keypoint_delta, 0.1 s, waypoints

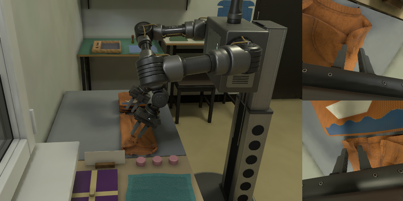R -93 717 1390, -52 85 -6, 84 53 9, 23. L -48 708 1119, -50 86 -6, -86 -50 -10, 27. Base. Camera 770, 1 43 90, 100 -3 0

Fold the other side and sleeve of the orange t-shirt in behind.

R500480498521516501525508501 L495481502522517502526508503 B500500500
